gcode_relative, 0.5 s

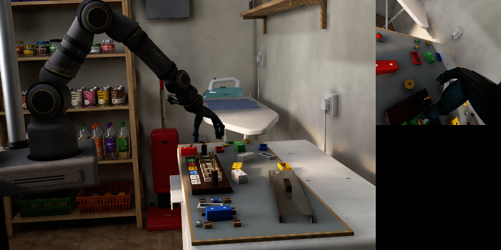R 532 78 93, -1 -1 -100, 97 23 -1, 70, tips 13 -2 104, 20 80 106, 6 81 105. Base. Camera 166 -1275 399, 21 96 -18, 97 -23 -4

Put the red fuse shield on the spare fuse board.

G91 G1 X49.3 Y82.3 Z-2.7 A0.1 B-0.1 C34.8 S70.0
